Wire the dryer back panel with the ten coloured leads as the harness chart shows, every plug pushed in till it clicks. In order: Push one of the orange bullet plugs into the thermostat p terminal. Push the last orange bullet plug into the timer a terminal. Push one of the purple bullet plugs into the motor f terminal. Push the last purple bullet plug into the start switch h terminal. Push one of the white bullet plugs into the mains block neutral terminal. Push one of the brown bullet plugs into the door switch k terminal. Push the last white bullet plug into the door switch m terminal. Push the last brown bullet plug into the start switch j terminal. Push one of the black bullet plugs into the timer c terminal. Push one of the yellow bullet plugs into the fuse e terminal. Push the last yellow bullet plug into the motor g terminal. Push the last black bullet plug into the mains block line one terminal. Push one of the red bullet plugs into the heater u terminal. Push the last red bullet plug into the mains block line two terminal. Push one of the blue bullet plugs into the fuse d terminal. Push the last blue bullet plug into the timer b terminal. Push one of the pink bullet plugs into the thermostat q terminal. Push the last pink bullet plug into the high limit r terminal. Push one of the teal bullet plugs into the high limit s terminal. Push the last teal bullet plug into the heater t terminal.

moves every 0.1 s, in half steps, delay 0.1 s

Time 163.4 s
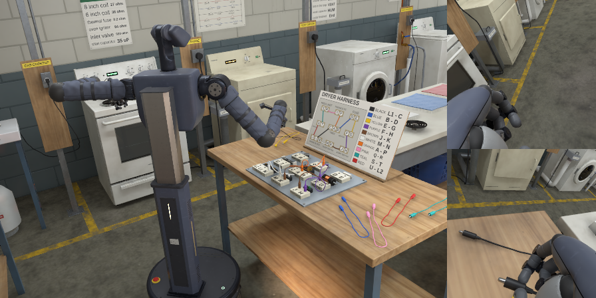C522 R559696773485599507537499593001t517535607i519556609m507545563r490542556l478542551e537668673 L342649787531594486460500409013t517473606i518433608m506456574r490460566l479461560e296597696

R512446397484530467500
R511450396482530468500
R513454395478530469500
R514460393476532470500
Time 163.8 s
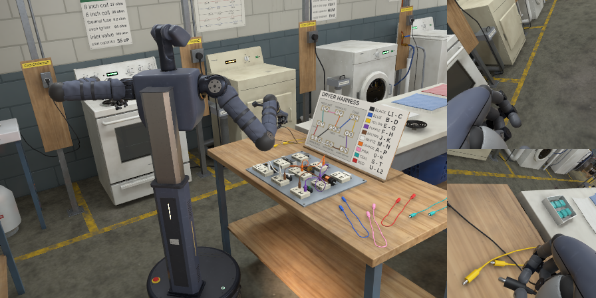C522 R562686753508600498554498584001t517535607i518556609m507545563r490543556l478542551e535665660 L342649787531594486460500409013t517473606i518433608m506456574r490460566l479461560e296597696

R515472391473532470500
R515484388472534471500
R516492389470534472500
R518496388467534475500
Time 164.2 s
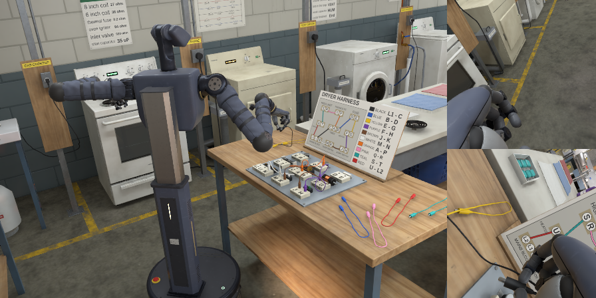C522 R567679725528592473575497567001t517535607i518556609m507545563r490543556l478542551e530661646 L342649787531594486460500409013t517473606i518433608m506456574r490460566l479461560e296597696

R518500388465534476500
R519506390464534477500e493474463
R519514390463536480500e494474465
R519522390463536482500e489476468
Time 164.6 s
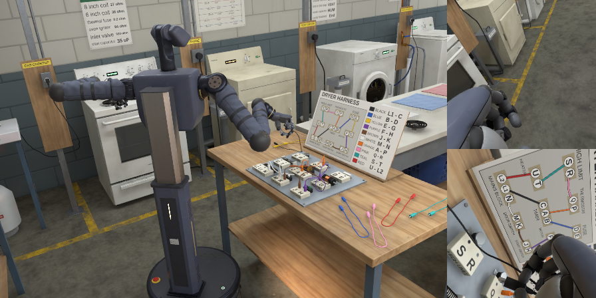C522 R571679700532576444588496546001t517535607i518556609m507545563r490543556l478542551e527655637 L342649787531594486460500409013t517473606i518433608m506456574r490460566l479461560e296597696

R519530390459534485500e477492475
R521542396461534486500e450526489
R518560418466530490500e432556512
R510574446471524494500e433566531
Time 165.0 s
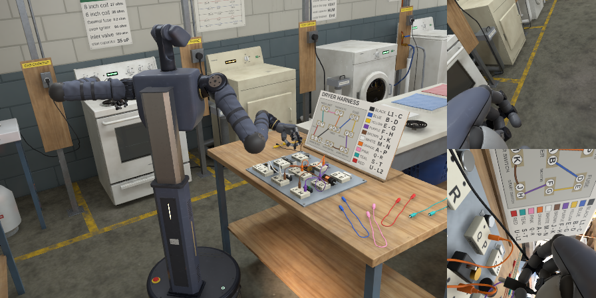C522 R574685680524558422596496527001t517535607i518556609m507545563r490543556l478542551e522656633 L342649787531594486460500409013t517473606i518433608m506456574r490460566l479461560e296597696

R503572473478518496500e449558539
R500560493486510498500e465544537
R498534501493504500500e481524521
Rt503520488i504481487m500500499r500501499
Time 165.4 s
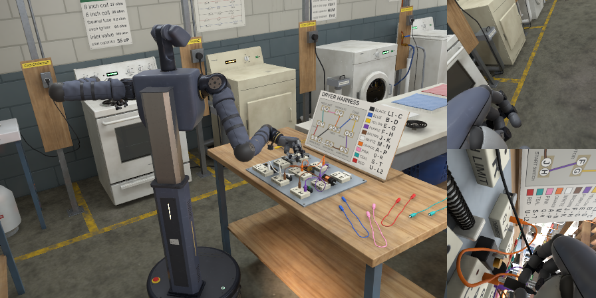C522 R575699675516545412599496516001t517535607i518556609m507545563r490543556l478542551e510669641 L342649787531594486460500409013t517473606i518433608m506456574r490460566l479461560e296597696

Rt502515491i503485490m500501498r500501498l500500499
Rt502512494i503488493
R500502500
R500510500t502513493i503487492m500499501r500500501l500500501e490506507
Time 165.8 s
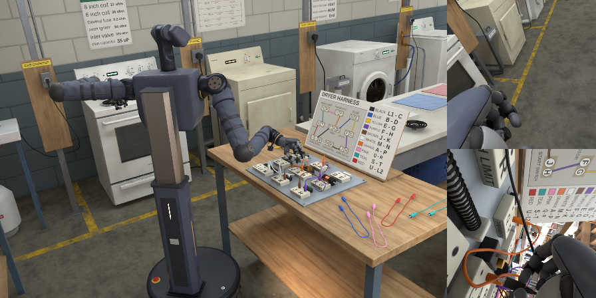C522 R575699675516545412599497516001t517535607i518556609m507546561r490543555l478542550e509669641 L342649787531594486460500409013t517473606i518433608m506456574r490460566l479461560e296597696

R500518500500500503500e484512512
R500520500e482514513
R500516500e484514512
R500508500
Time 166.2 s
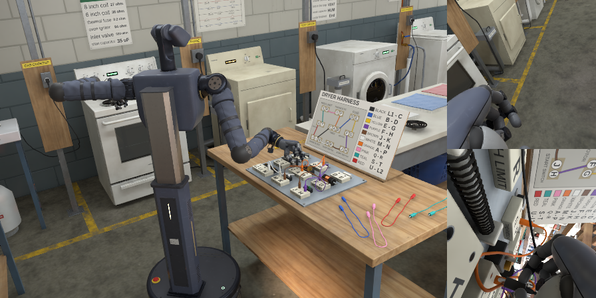C522 R575702675515545412599498516001t517535607i518556609m507545562r490543556l477542551e507671643 L342649787531594486460500409013t517473606i518433608m506456574r490460566l479461560e296597696

hold
R500500500
hold
R500502500
R500504500
R500506500
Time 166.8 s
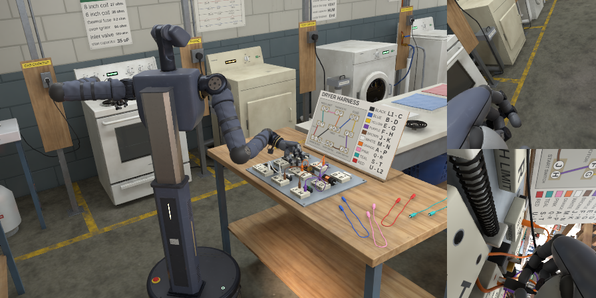C522 R575703675516545412599498516001t517535607i518556609m507545562r490543556l477542551e505672643 L342649787531594486460500409013t517473606i518433608m506456574r490460566l479461560e296597696

R500506500500502500500
R500506500
R500508500
R498508501
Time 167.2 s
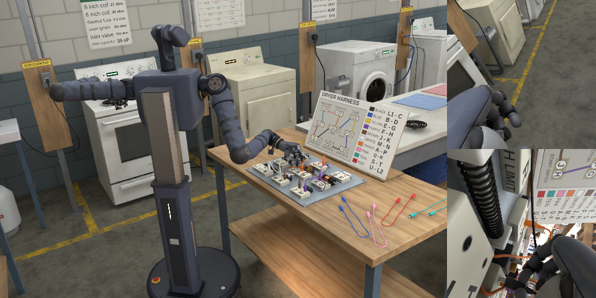C522 R575705675515545412599498516000t517535607i518556609m507545562r490543556l477542551e505672644 L342649787531594486460500409013t517473606i518433608m506456574r490460566l479461560e296597696

R500508503t502514492i503486491
R500508503t503517491i504484489l501499500
R500510503t503519489i504482487
R498512501t504521487i505480485
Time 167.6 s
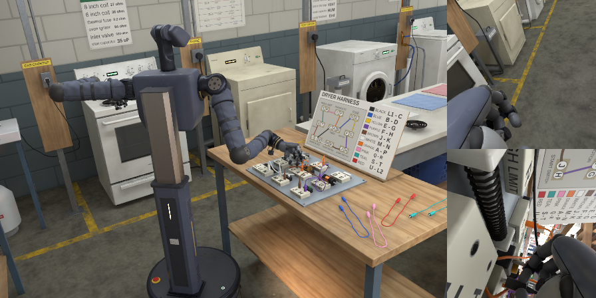C522 R575705675515545412599497515000t516535606i518556609m507545562r490543556l478542551e505673645 L342649787531594486460500409013t517473606i518433608m506456574r490460566l479461560e296597696

R498512501t504523485i505478483
R498512501t505525483i506476481
R498516501
R497518500i506476480
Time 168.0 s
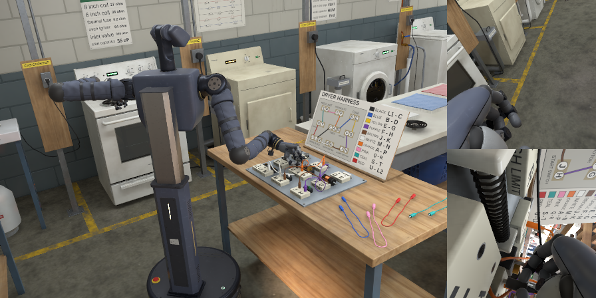C522 R575706676515545412599497515000t515536606i518556609m507545562r490543556l478542551e505673645 L341649787531594486460500409013t517473606i518433608m506456574r490460566l479461560e296597696

R497520500
R497518500
R497518500
R497520500
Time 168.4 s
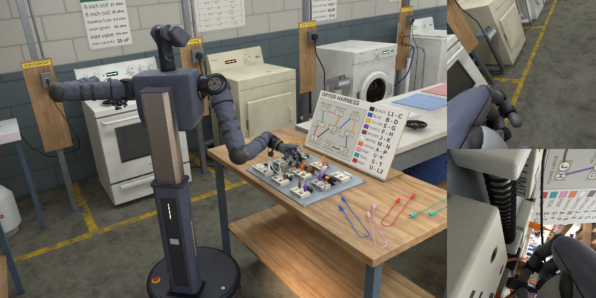C522 R575707676515545412599496515000t515536606i518557610m507545562r490543556l478542551e504673645 L341649787531594486460500409013t517473606i518433608m506456574r490460566l479461560e296597696

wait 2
Rt507523485i506476481
R500512500t504512494i503487492
R500506500t500499500i500499500
R500504500t500498500i500501500
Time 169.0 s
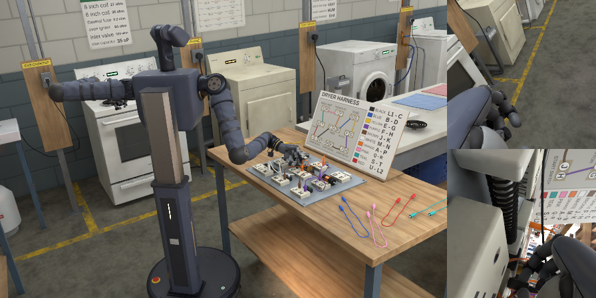C522 R574708676515546412599497515000t514536606i518557610m507545562r490543556l478542551e504673645 L341649787531594486460500409013t517473606i518433608m506456574r490460566l479461560e296597696

R499500498t500497500i500503500
R499496498t500496500i499504499
R499494498t501492501i499510499m500499503r500498502l500499502
R500494500t502493501i499509498m500499506r500499504l500499503
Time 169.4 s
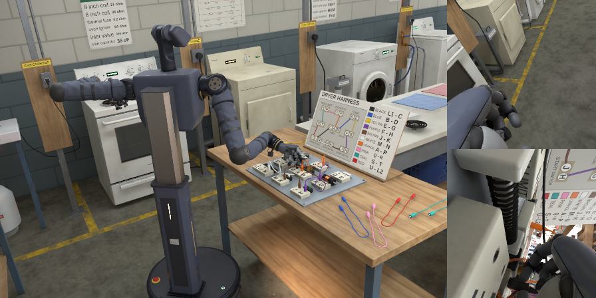C522 R574707676515545412599498516006t514532606i518561609m507545562r490543556l478541551e504673645 L342649787531594486460500409013t517473606i518433608m506456574r490460566l479461560e296597696

R502496499t503496500i500505499r500497504l501497504
R503498500m499500506r500499506l501499505
Rm499500506r500500504
Rm500500505r500500504l500500503
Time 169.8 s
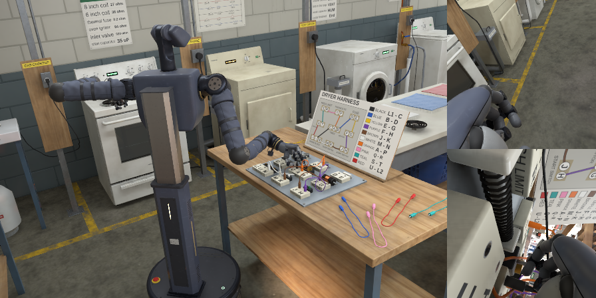C522 R575706676515545412599498516014t517526606i518567608m506544570r490540562l478539556e504673645 L342649787531594486460500409013t517473606i518433608m506456574r490460566l479461560e296597696

Rm500500503
R498496501r500500502l500500502
R499482508m500500501e493506507
R497464517r500500501l501500501e482516520
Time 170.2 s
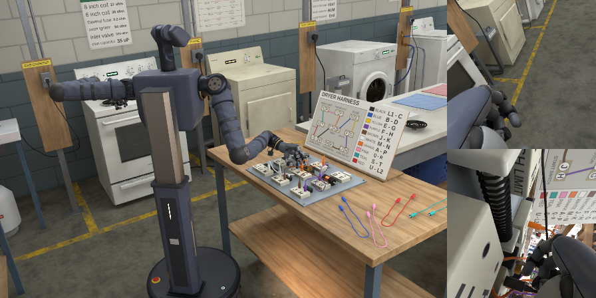C522 R574706676515545412599498516014t517527606i518567608m506544574r490540565l478539559e504674645 L342649787531594486460500409013t517473606i518433608m506456574r490460566l479461560e296597696

R494440526e472526537
R494420529e472530550
R498412521e489522543
R500412510e497518537
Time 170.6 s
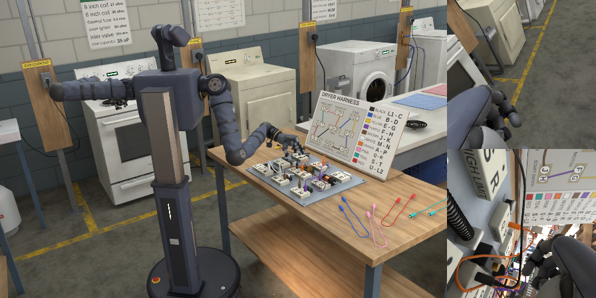C522 R573694681515546412599498516014t517527606i518567608m506544574r490540566l479539560e500678652 L342649787531594486460500409013t517473606i518433608m506456574r490460566l479461560e296597696

R500428503e503512528
R500452500
R502476499
hold
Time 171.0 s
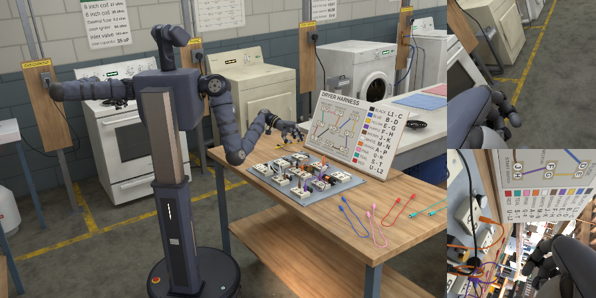C522 R573677682515546412599498516014t517527606i518567608m506544574r490540566l479539560e501680658 L342649787531594486460500409013t517473606i518433608m506456574r490460566l479461560e296597696

hold
hold
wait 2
B500500496
B500500489
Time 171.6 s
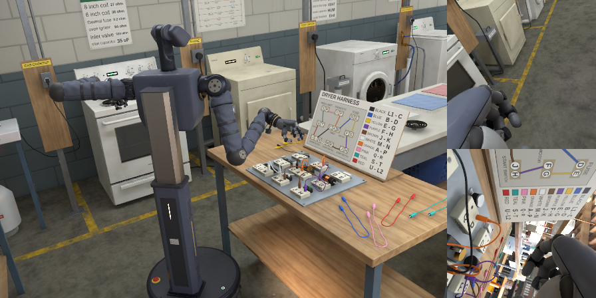C522 R573677681515545412599498515014t517527606i518567608m506544574r490540566l479539560e501680658 L342649787531594486459500409013t517473606i518433608m506456574r490460566l479461560e296597696

B500500480
B500500472
R502500499 L503500500 B500500464
B500500457
